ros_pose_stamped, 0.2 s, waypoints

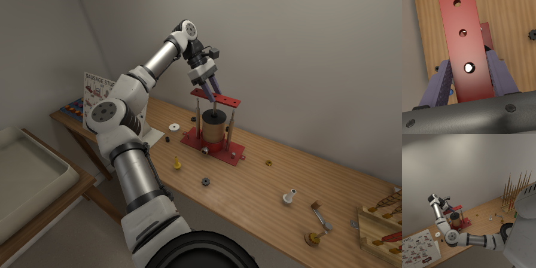R 792 -45 285, -27 -48 -84, -87 48 0, 44. Base. Camera 252 1 618, 71 1 -71, 1 -100 0
pose: {position: {x: 0.7922, y: -0.0445, z: 0.2855}, orientation: {x: 0.487, y: -0.826, z: 0.144, w: 0.246}}
gripper: {position: 0.0438}
base: {forward: 0.0000, left: 0.0000, turn_left: 0.000}

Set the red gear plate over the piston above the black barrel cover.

pose: {position: {x: 0.7952, y: -0.0481, z: 0.2697}, orientation: {x: 0.487, y: -0.826, z: 0.145, w: 0.245}}
gripper: {position: 0.0338}
base: {forward: -0.0002, left: 0.0000, turn_left: 0.001}
